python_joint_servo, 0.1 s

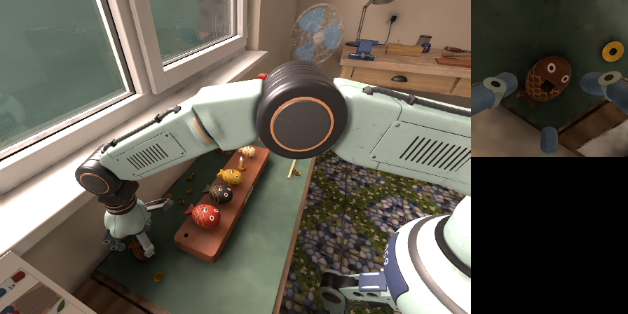R joints -16 62 49 -3 57 -86, 642 196 78, 6 2 -100, -23 97 1, 65, tips 0 -41 146, 35 20 147, -35 20 147. Torso joints 254. Base. Camera 291 363 592, 32 -71 -63, -92 -40 -1
arm.servo_j([-0.281, 1.083, 0.852, -0.046, 0.996, -1.502])
arm.gripper.move(0.065)
arm.move_thumb(0.000, -0.041, 0.146)
arm.move_index(0.035, 0.020, 0.147)
arm.move_middle(-0.035, 0.020, 0.147)
torso.move(0.254)
base.move(0.000, 0.000, 0.000)

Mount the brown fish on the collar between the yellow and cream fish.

arm.servo_j([-0.281, 1.109, 0.814, -0.046, 1.022, -1.508])
arm.gripper.move(0.066)
arm.move_thumb(0.000, -0.041, 0.147)
arm.move_middle(-0.036, 0.020, 0.147)
